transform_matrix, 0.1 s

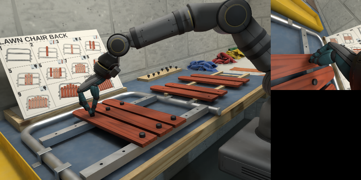R 466 416 61, 1 1 -100, 70 72 1, 0, tips 13 35 104, 20 41 105, 6 41 104. Base. Camera -104 725 289, 73 -63 -27, -67 -73 -10
matrix: -0.717 0.697 0.006 0.466 0.697 0.717 0.005 0.416 0.000 0.008 -1.000 0.061; gripper: 0.000; thumb: 0.013 0.035 0.104; index: 0.020 0.041 0.105; middle: 0.006 0.041 0.104
base: 0.000 0.000 0.000

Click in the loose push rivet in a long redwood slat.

matrix: -0.716 0.698 0.006 0.466 0.698 0.716 0.006 0.416 0.000 0.008 -1.000 0.063; thumb: 0.014 0.046 0.101; index: 0.018 0.037 0.104; middle: 0.005 0.037 0.103
